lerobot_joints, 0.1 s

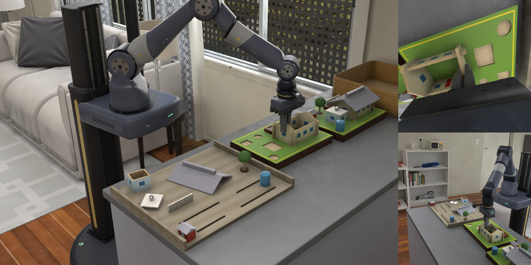R joints -26 60 62 0 58 37, 571 253 80, -1 0 -100, -19 -98 0, 5. Torso joints 544. Base. Camera 1328 -1075 822, -59 68 -44, 76 64 -3
{"j1.pos": -26.1, "j2.pos": 60.0, "j3.pos": 61.9, "j4.pos": 0.4, "j5.pos": 58.3, "j6.pos": 36.6, "grip.pos": 5, "t1.pos": 544.4, "forward.pos": 0.0, "left.pos": 0.0, "turn_left.pos": 0.0}

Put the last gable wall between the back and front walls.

{"j1.pos": -26.1, "j2.pos": 59.9, "j3.pos": 62.0, "j4.pos": 0.4, "j5.pos": 58.3, "j6.pos": 36.6, "grip.pos": 18, "t1.pos": 544.4, "forward.pos": 0.0, "left.pos": 0.1, "turn_left.pos": 0.0}
